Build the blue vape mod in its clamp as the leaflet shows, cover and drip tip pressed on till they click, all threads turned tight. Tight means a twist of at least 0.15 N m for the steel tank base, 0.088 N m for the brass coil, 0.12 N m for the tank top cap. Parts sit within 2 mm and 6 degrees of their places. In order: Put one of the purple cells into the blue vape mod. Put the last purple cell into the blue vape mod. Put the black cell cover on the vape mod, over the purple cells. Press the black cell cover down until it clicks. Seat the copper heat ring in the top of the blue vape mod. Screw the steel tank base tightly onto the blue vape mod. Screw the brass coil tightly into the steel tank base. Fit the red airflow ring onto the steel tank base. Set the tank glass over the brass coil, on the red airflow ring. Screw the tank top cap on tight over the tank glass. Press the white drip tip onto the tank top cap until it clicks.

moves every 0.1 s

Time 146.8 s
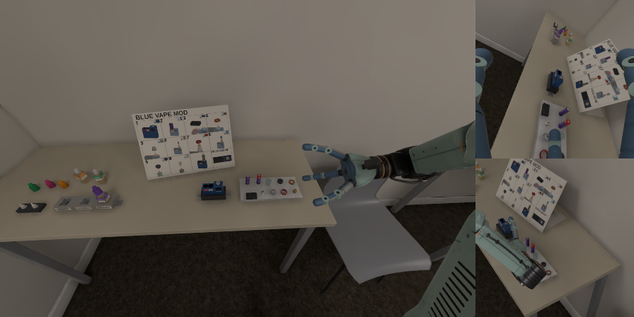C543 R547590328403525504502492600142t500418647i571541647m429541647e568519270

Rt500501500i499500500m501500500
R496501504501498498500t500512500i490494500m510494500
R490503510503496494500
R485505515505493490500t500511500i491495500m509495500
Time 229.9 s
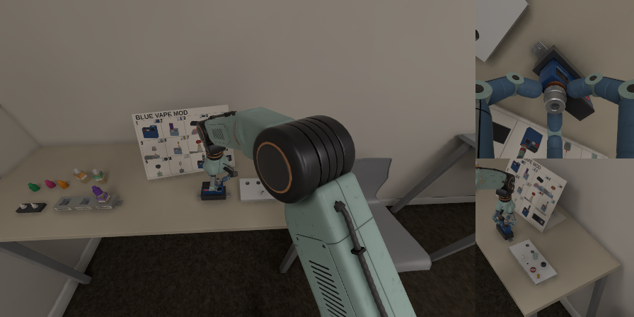C543 R476637359500600501409500458032t500476632i521511632m479512632e518540291

R500500500500444500500
R500500500500444500500
R500500500499444500500
R500500500499444500500
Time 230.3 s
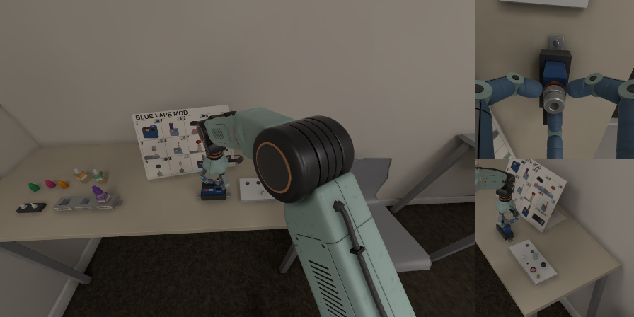C543 R476637359500600500472500404032t500476632i521511632m479512632e518540291

R500500500500444500500
R500500500500448500500
R500500500500467500500
hold
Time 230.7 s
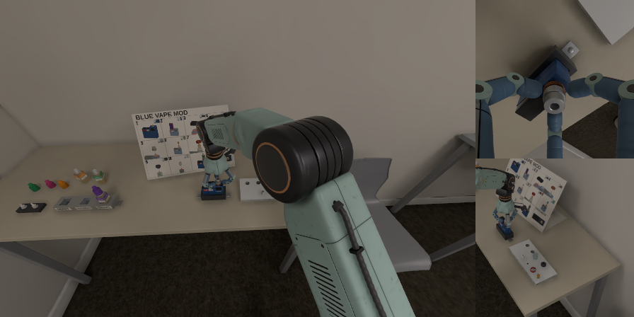C543 R476637359500600500532500405032t500476632i521511632m479512632e518540291

hold
hold
Rt500505500i496498500m504498500
R500500500500502500500
R500500500500506500500
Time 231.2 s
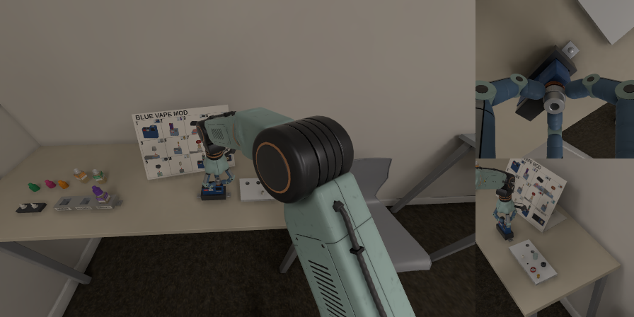C543 R476637359500600500530500405026t500480632i518510632m481511632e518540291

R500500500500511500500t500503500i496498500m504498500
R500500499500521500500t500498500i496498500m504498500
R500500499500532500500i498499500m499500500
R500500500500542500500t500504498i494497496m505496496
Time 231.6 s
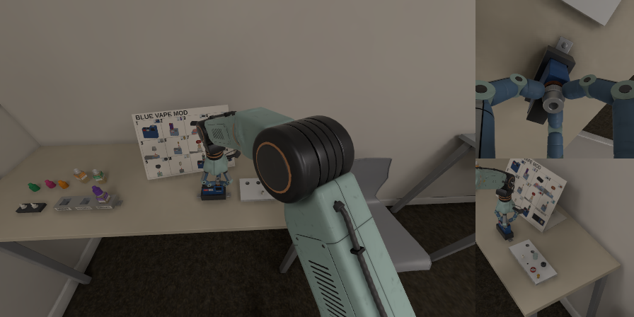C543 R476637359500600500491500400023t500479632i516508633m484510633e518540291

R500500501501547500500t500510495i488494491m512492491
R500500500501550500500t500514492i484491487m517490487
R500500500500551500500
R500500500500551500500i485492489
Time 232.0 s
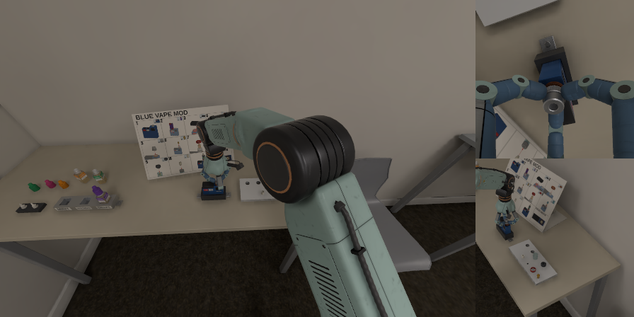C543 R476637359500600500425500434020t500482632i515508631m485510632e518540291

R500500500500551500500t500511493
R500500500500551500500m515489488
R500500500500551500500
R501500500500551500500
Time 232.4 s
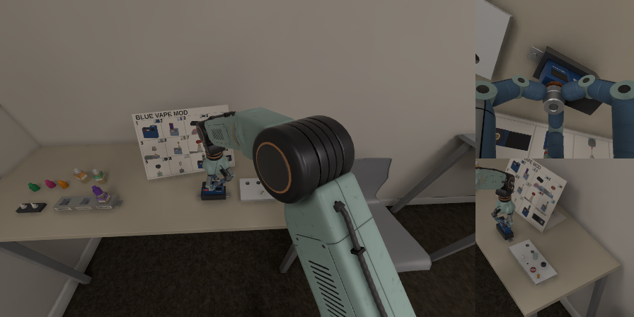C543 R476637359500600501400500506020t500482632i515508631m485510632e518540291

R501500500500551500500
R501500500500550500500
R500500500500551500500
R500500500500551500500
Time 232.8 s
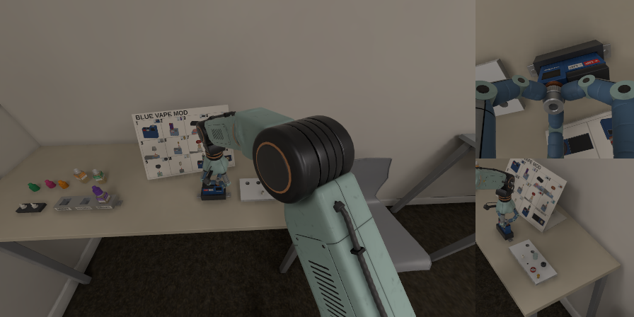C543 R476637359500600501433500574020t500482632i515508631m485510632e518540291

R501500500500550500500
R501500500500551500500
R501500500500551500500i484493489
R500500500500552500500
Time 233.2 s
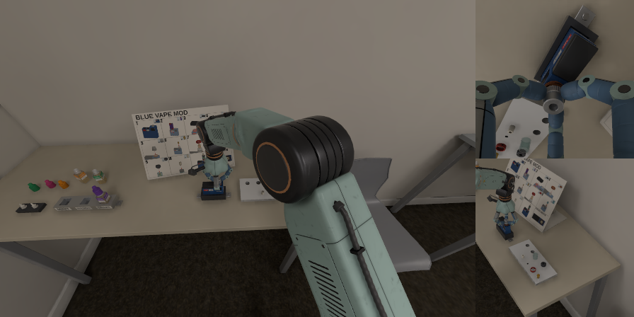C543 R476637359500600500504500600020t500482632i515508631m485510632e518540291

R500500500500551500500
R501500500500550500500
R501500500500551500500
R500500500500551499500
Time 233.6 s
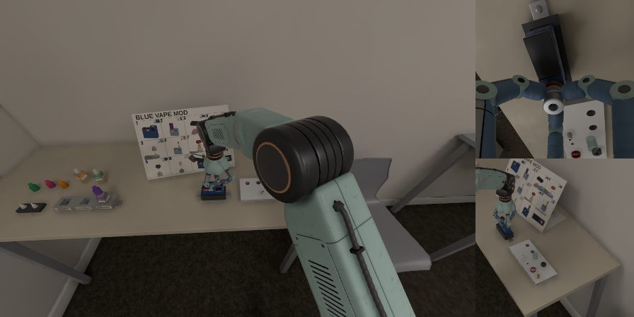C543 R476637359500600500573500569020t500482632i515508631m485510632e518540291

R500500499500551499500
R500500499501551500500
R500500500501550500500
R500500500500550500500
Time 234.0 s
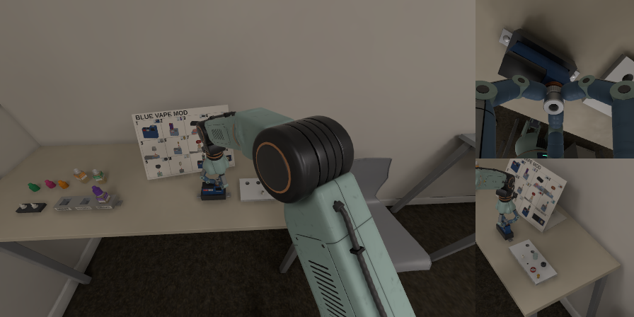C543 R476637359500600500600500498020t500482631i515508631m485510632e518540291

R500500500500551500500
R500500500500551499500
R499499500500548499500
R499499500501529500500
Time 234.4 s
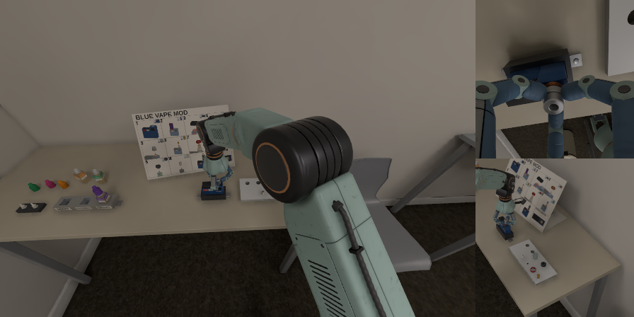C543 R476637359500600500574500433020t500482632i515508631m485510632e518540291

R500500500501510500500t500511492i484494489
hold
hold
R500500500500498500500t500509495i488495493m512492492
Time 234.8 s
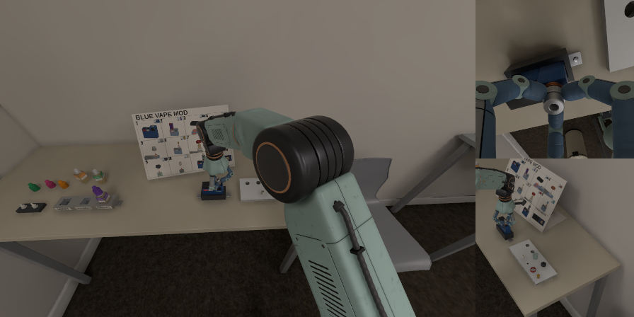C543 R476637359500600500572500431020t500482631i515508631m485510632e518540291

R500500500500495500500t500503499i496498498m504497498
R500500500500484500500t500499500i501500500m499500500
R500500500500472500500t500497500i503501500m497502500
R500500500500459500500t500495500i504502500m496502500
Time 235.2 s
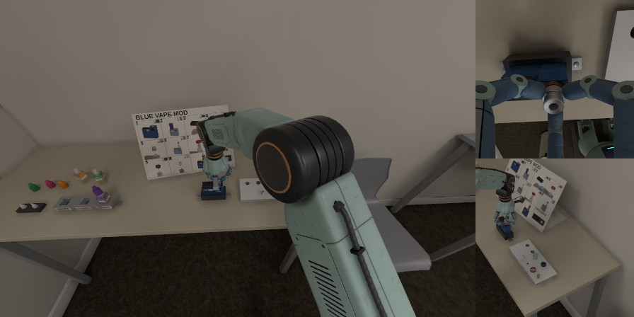C543 R476637359500600501590500457024t500479632i516509632m483511632e518540291

R500500500499449500500
R500500500499446500500t500498500i503502500
R500500500500445500500
R500500500500444500500m499500500
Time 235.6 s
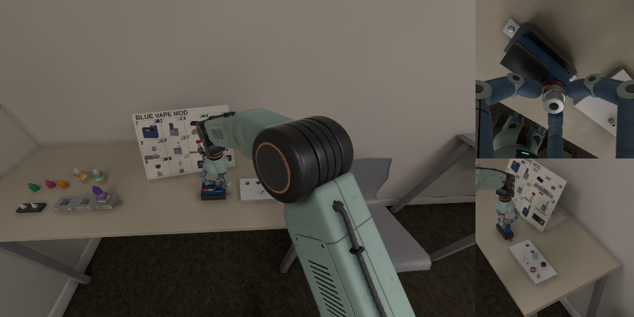C543 R476637359500600500593499537030t500477632i520511632m481512632e518540291

R500500500500444500500t500500501i501501501
R500500500500444500500
R500500500499443500500
R500500500499444500500
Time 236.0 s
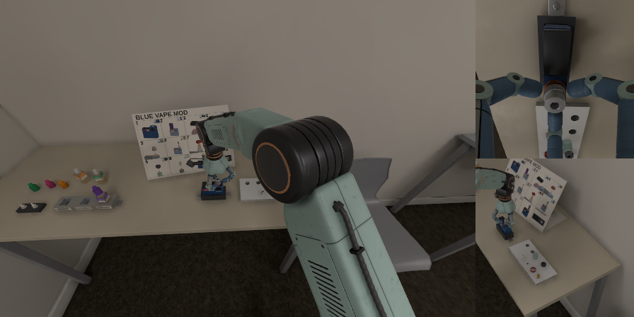C543 R476637359501600500533499595031t500476633i520512633m480512632e518540291

R500500500500445500500
R500500500500444500500
R500500500499445500500
R500500500499444500500
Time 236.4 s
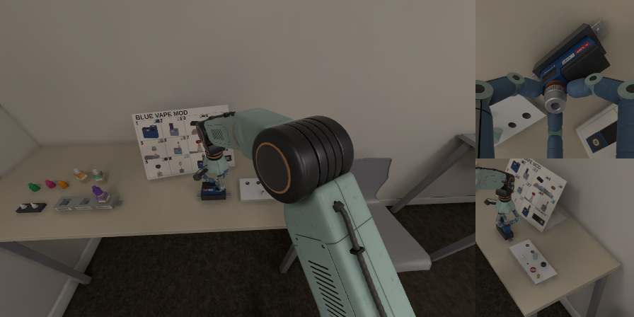C543 R476637359500600501460500592031t500476633i520512633m480512632e518540291

R500500500500444500500
R500500500500444500500
R500500500499445500500
R500500500499444500500
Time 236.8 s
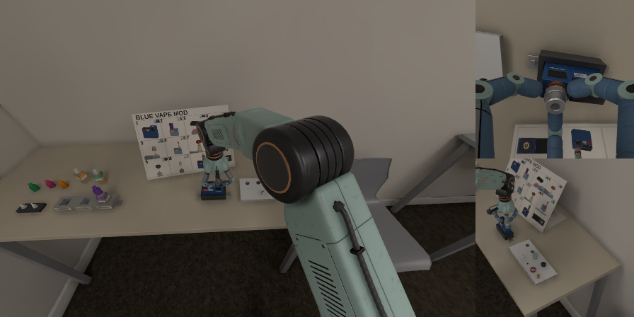C543 R476637359500600500402500520031t500476633i520512633m480512632e518540291

R500500500500443500500
R500500500500444500500
R500500500500444500500
R500500500500445500500
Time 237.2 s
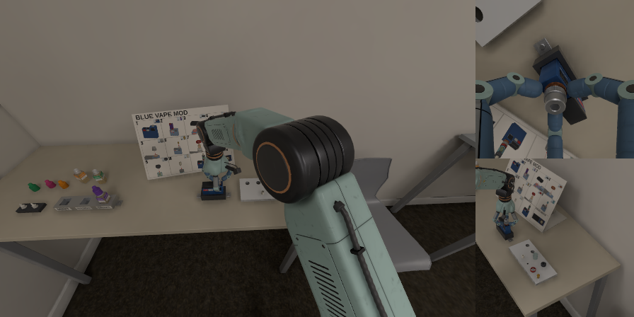C543 R476637359500600501420500440031t500476633i520512633m480512632e518540291

R500500500499444500500
R500500500499444500500
R500500500500445500500
R500500500500444500500
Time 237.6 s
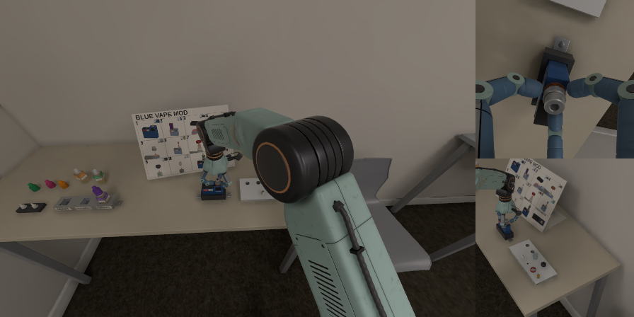C543 R476637359500600500493500400031t500476633i520512633m480512632e518540291

R500500500500447500500
R500500500500467500500
hold
hold
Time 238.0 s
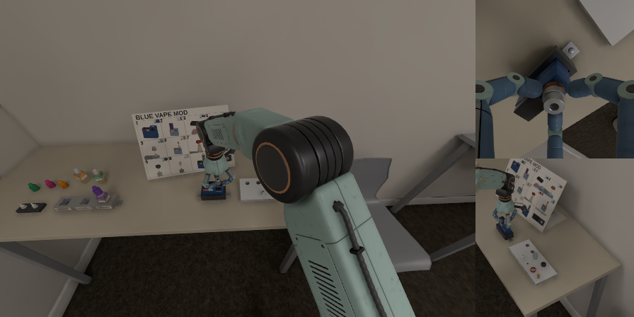C543 R476637359500600500532500405031t500476633i520512633m480512632e518540291

hold
Rt500505500i495497500m504497501
R500500500500502500500
R500500500500506500500t500505500m504497500
R500500500500511500500t500504500i495497500m505497500
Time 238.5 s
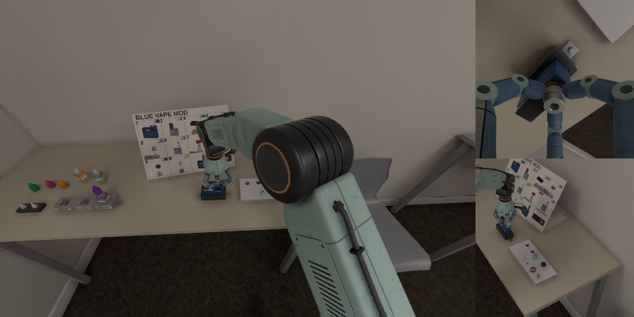C543 R476637359500600500526500403023t500481633i516509633m483510633e518540291

R500500500500521500500t500499499i499499499m502499499
R500500500500532500500t500504497i492496495m508495495
R500501500500541500500t500509493i486493489m513491489
R500500500500548500500t500513491i482491486m517489486
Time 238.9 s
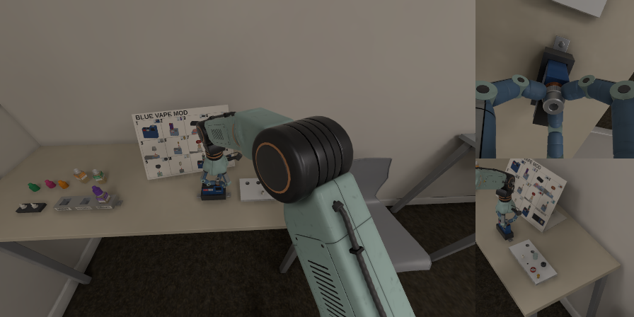C543 R476637359500600500474500404020t500481632i515508632m485510632e518540291

R500499500501551500500t500512492
R500499500501550500500i484492488
R500499500500551500500
R500499500500551500500m516489487
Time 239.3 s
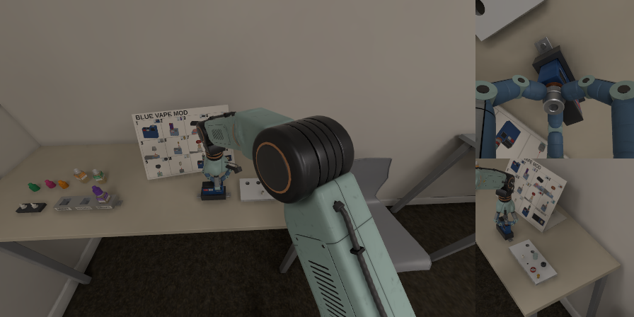C543 R476637359500600500413500450019t500482632i515508632m485510632e518540291

R500499500500550500500
R501499500500551500500
R501499500500551500500
R500500500500550500500
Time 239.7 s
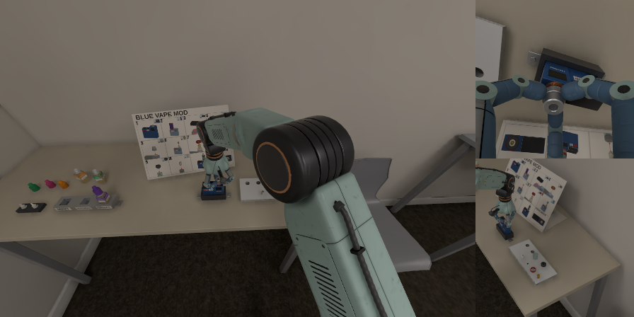C543 R476637359500600500403500524019t500482632i515508632m485510632e518540291

R500500500500551500500
R501499500500551499500
R501499500500551499500
R500499500501551500500
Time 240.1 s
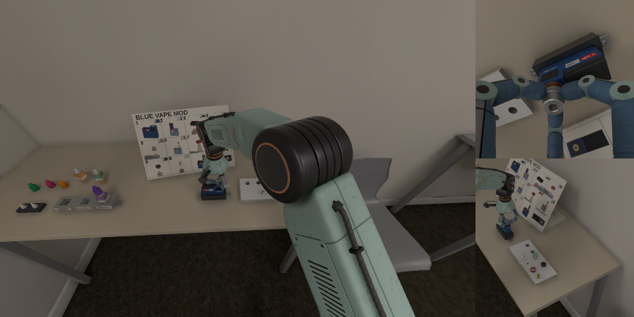C543 R476638359500600500448500585019t500482632i515508632m485510632e518540291

R501499500501551500500
R501499500500551500500m515488487
R500499500500551500500
R500499500500551500500
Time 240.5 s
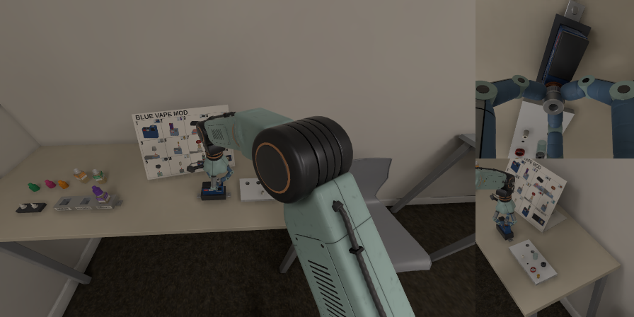C543 R476638359500600500523500597019t500482632i515508632m485509632e518540291

R501499499500550500500
R501499499501550500500
R500499500501551499500
R500499500500551500500
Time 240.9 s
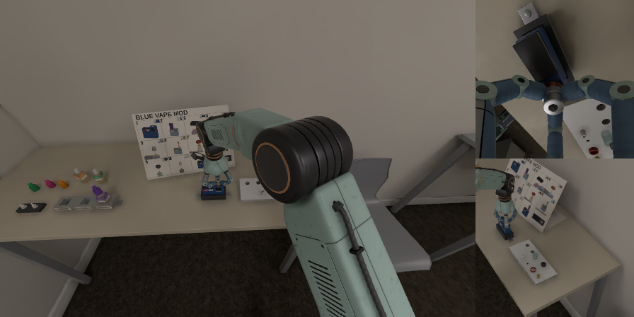C543 R476638359501600501579499562019t500482632i515508632m485509632e518540291

R500499500500551500500
R500500500500551500500
R500500500500551500500
R500500499500551500500
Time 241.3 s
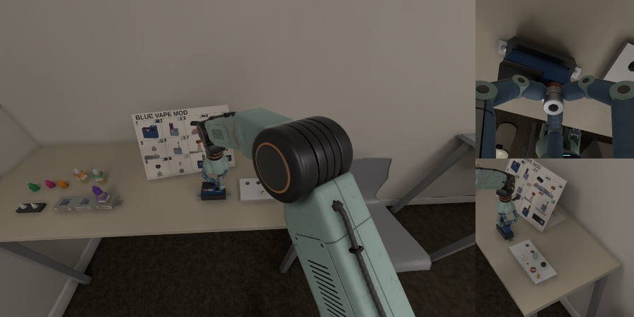C543 R476638359500600500598500480019t500482632i515508632m485509632e518540291

R500499500501551499500
R500499500501548499500i484493489m515487487
R500500500500529500500
R500500500500510500500
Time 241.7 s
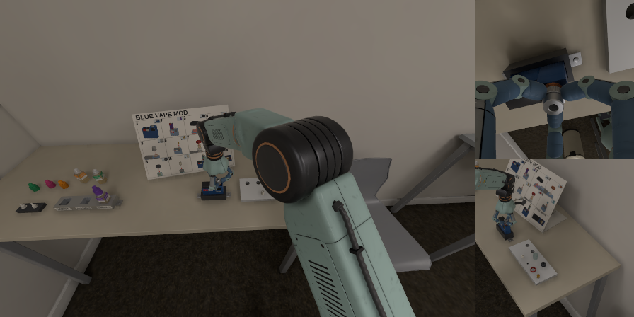C543 R476638359500600500573500432019t500482632i514508632m484509632e518540291

R500500500500502500500
hold
hold
R500499500500498500500t500509495i488494492m512490491
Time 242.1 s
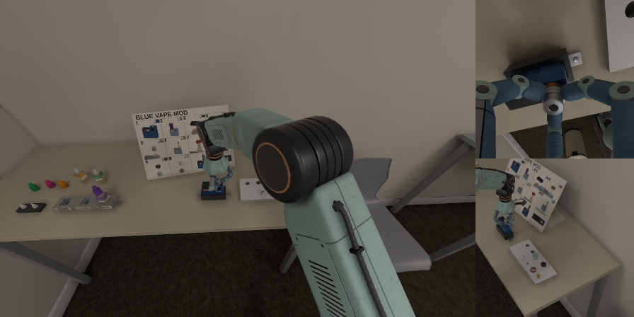C543 R476638359500600500572500431019t500482632i514508632m484509632e518540291

R500499500500494500500t500503498i496498497m504496497
R500500500500484500500t500499500i501500500m500501500
R500500500500473500500t500497500i503501500m498502500
R500500500500460500500t500495500i504502500m496503500
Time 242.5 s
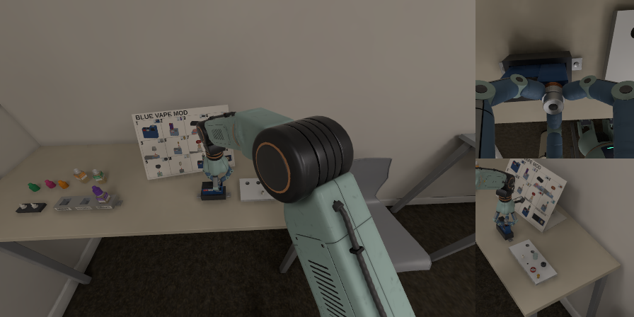C543 R476638359500600500590500457024t500479632i516509632m483510633e518540291

R500500500500450500500
R500500500499447500500t500498500
R500500500499446500500i503502500
R500500500500446500500
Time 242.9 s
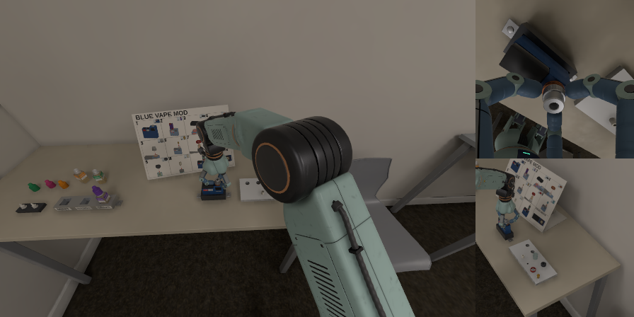C543 R476638359500600500597500526030t500476632i519511632m480511633e518540291

R500500500500445500500
R500500500499446500500
R500500500499446500500
R500500500500446501500
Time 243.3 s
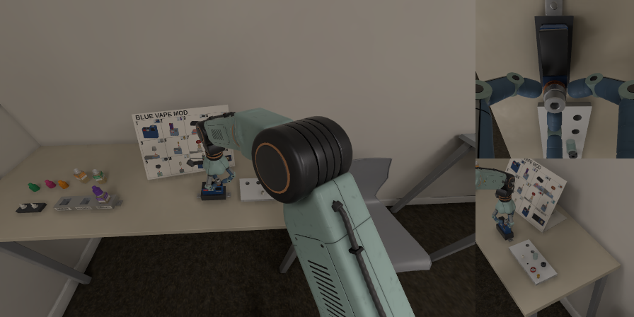C543 R476637359501600500536499593032t500476632i520512632m479512633e518540291

R500500500500446501500
R500500500499446500500
R500500500499446500500
R500500500500445500500
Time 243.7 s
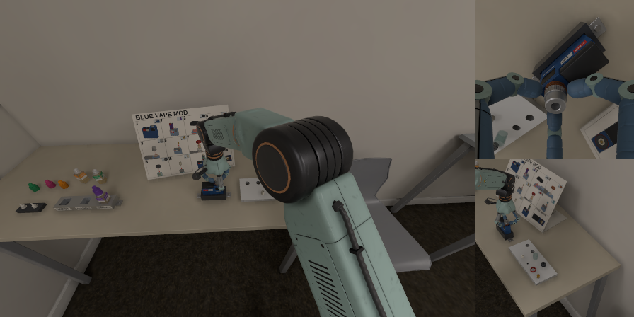C543 R476638359500600500457500590032t500476632i521512632m479512633e518540291

R500500500500445500500
R500500500500445500500
R500500500500446500500
R500500500500446500500
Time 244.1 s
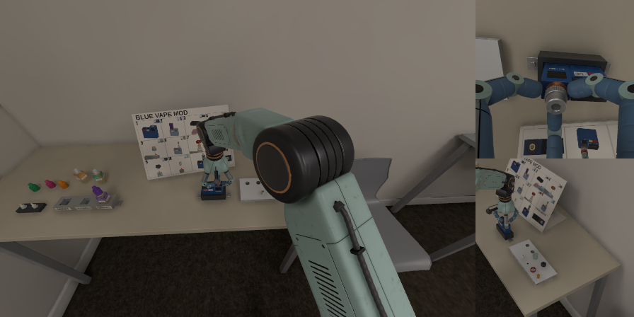C543 R476638359500600501404500528032t500476632i521512632m479512633e518540291

R500500500500450500500
R500500500500469500500
R500500500500489500500
hold
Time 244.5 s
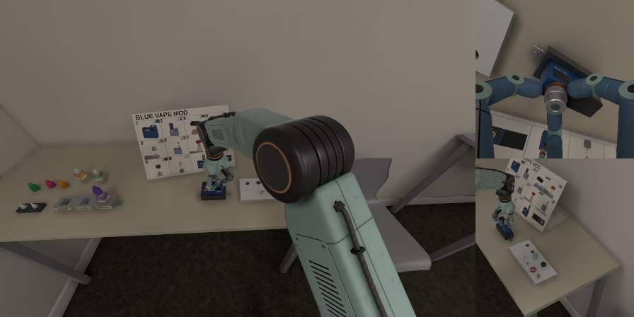C543 R476638359500600501400500490032t500476632i521512632m479512633e518540291

hold
Rt500505501i496498501m505498500
R500500500500502500500
R500499500500506500500t500505500i496498500m505498500
R500499500500511500500t500504500i495497500m500499500
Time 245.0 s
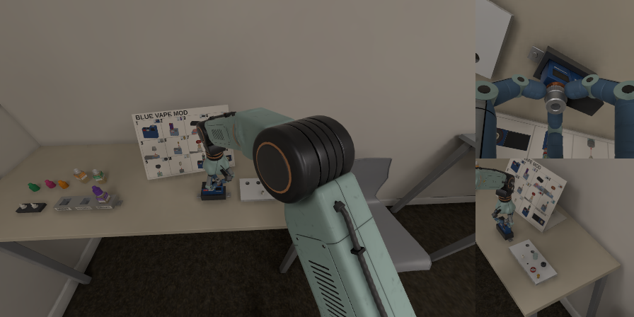C543 R476637359500600501400500497023t500481633i517510633m483510633e518540291

R500500500500521500500t500503500i495497500
R500500500500532500500t500499500i499499499m502498499
R500500500500538500500t500503496i493497494m510495494
R500501500500540500500t500508494i488494490m515491490
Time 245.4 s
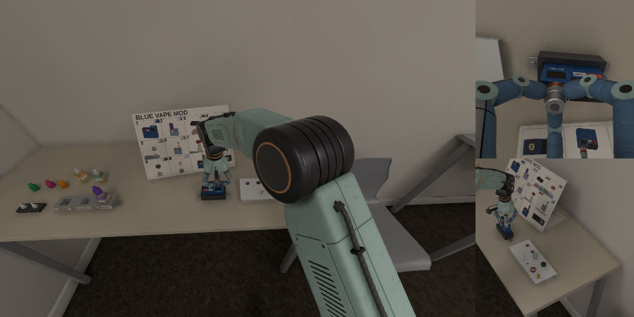C543 R476638359500600501410500544021t500482632i516508632m484510633e518540291

R500500500500541500500t500512491i482491486m519489485
R500499500500542500500t500511493i483492488m517490487
R500499500500542500500
R500499500500541500500i483493488
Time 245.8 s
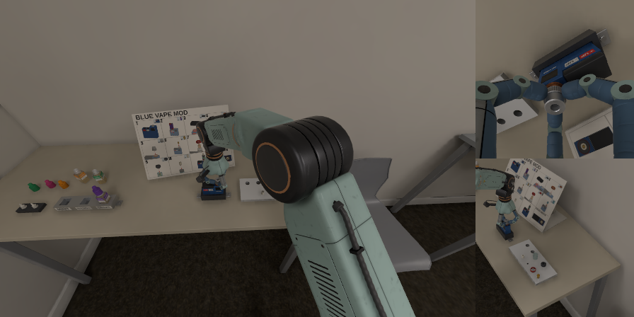C543 R476638359500600500447500585020t500483631i516508632m485509632e518540291

R500499500500542500500
R501499500500541500500
R501499500501536500500
R500499500501532500500
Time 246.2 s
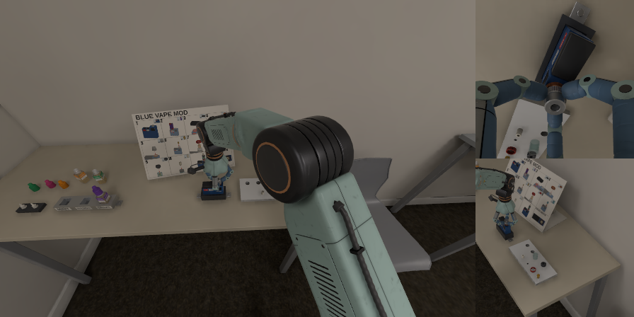C543 R476638359500600501510499599020t500483631i516508632m485509632e518540291

R500499500500531500500t500509494i484494490m515491489
R500499500500531500500t500507496i487496492m512493492
R500499500500530500500
R501499500500529500500
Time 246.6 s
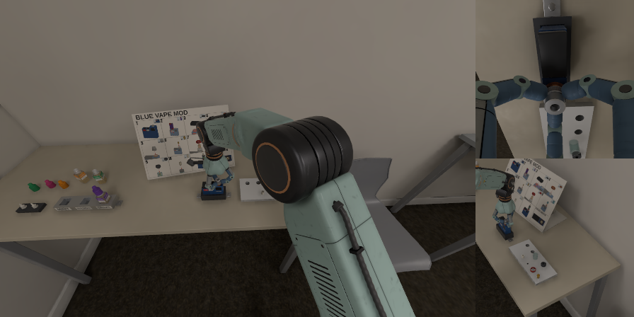C543 R476638359500600500549500587020t500483632i516508632m485509632e518540291

R501500500500530500500
R500500500500530500500
R500499500501530500500
R500499500501530500500
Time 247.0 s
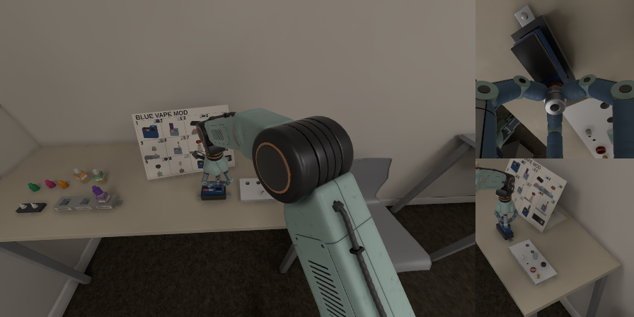C543 R476638359500600501586500551020t500483632i516508632m485509632e518540291

R500499500500530500500
R501499500500530500500
R501499500500529500500
R500499500500529500500
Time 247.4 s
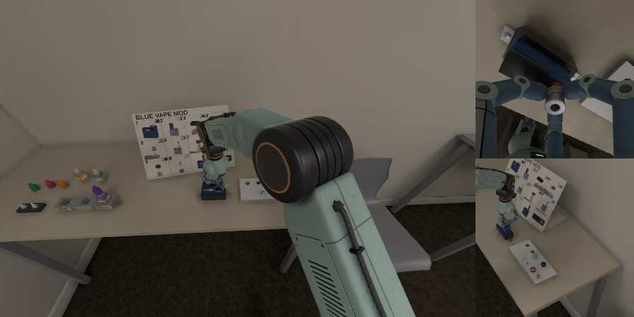C543 R476638359500600500600500509020t500483632i516508632m485509632e518540291

R500499500500530500500
R500499500501530500500
R500499500501530500500t500508495i485497491m513490491
R500499500500529500500t500509494i483496489m514488489
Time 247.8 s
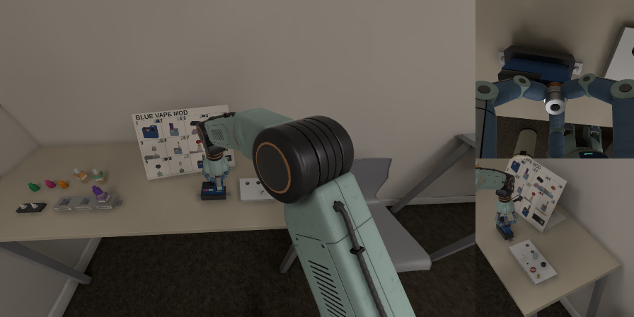C543 R476638359500600501593500464020t500483632i517507632m486511632e518540291

R500500500500522500500t500511493i481496488m515487487
R501500500500514500500m514486487
R500500500500498500500i480497488
hold
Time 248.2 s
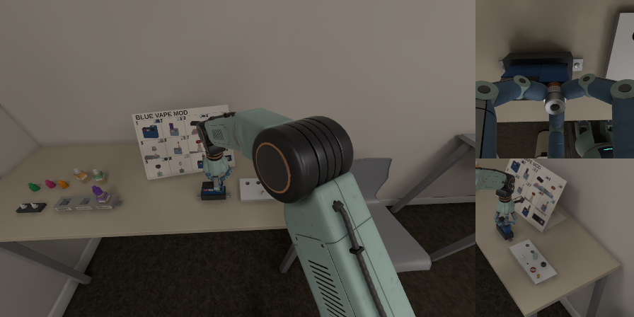C543 R476638359500600500589500454020t500483632i516507632m485511632e518540291

hold
hold
hold
R500500500500509500500
R500500500500517500500
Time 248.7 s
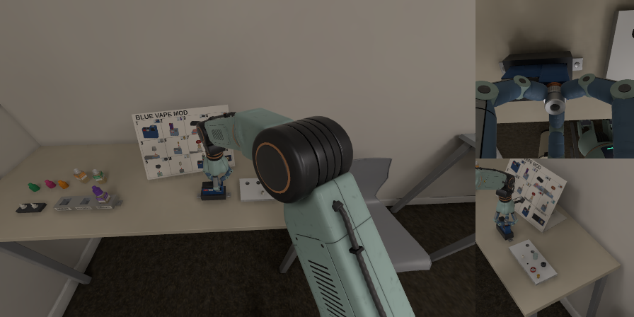C543 R476638359500600500585500447020t500483632i516507632m486511632e518540291

R500500500500512500500i480498488m514485487
hold
hold
Rt500508495i486496491m512490491
Rt500503498i494500497m504495497
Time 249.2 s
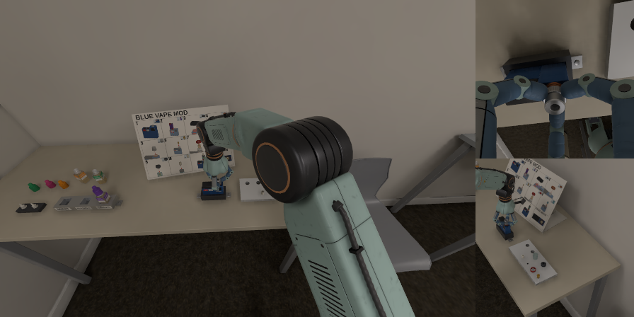C543 R476638359500600500581500442020t500483632i516506632m486511632e518540291

Rt500499500i501500500m499500500
Rt500497500i502502500m497502500
R500500500500501500500t500495500i504503500m495502500
Rt500492501i505506500m493502500
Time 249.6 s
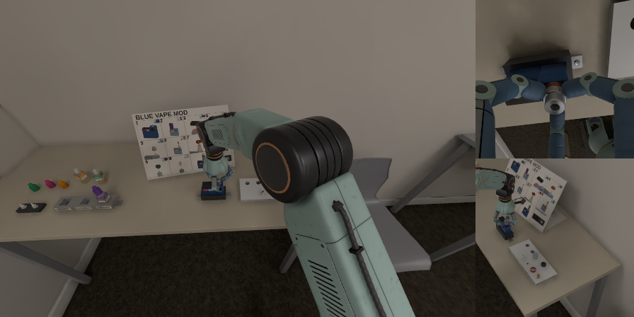C543 R476638359500600500581500441025t500480632i519508632m484513632e518540291

Rt500494500m494501500
Rt500497500i502503500m496500500
Rm499499500
hold
Rt500500501i500501500
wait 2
